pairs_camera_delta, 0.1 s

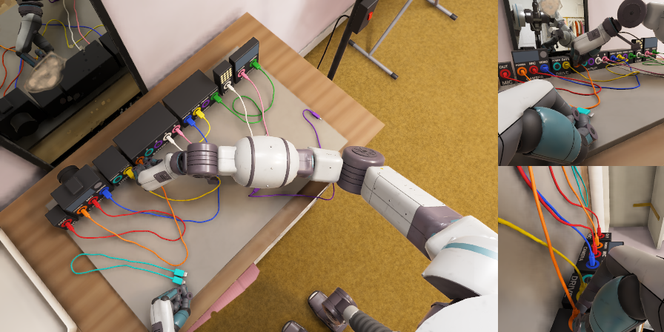R -318 -4 1087, -54 -35 77, -74 63 -23, 0, tips 19 48 153, 24 72 157, 9 56 79. L -188 372 1037, 29 -21 93, 53 85 3, 0, tips 46 -81 125, 28 -56 79, 8 -50 80. Base. Camera 1095, 0 -31 -95

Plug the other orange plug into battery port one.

R: position x=-7 y=-7 z=+5 rotation rx=+0.0 ry=+0.1 rz=+0.1 grip=+1 thumb thumb_x=+8 thumb_y=+36 thumb_z=-16 index index_x=+8 index_y=-38 index_z=-17 middle middle_x=+0 middle_y=+0 middle_z=+0 | L: position x=+0 y=+3 z=+10 rotation rx=+0.3 ry=+0.9 rz=-0.3 thumb thumb_x=-3 thumb_y=+1 thumb_z=+1 index index_x=+0 index_y=+1 index_z=+0 middle middle_x=+0 middle_y=+0 middle_z=+2 | base forward=+0 left=+0 turn_left=+0.0
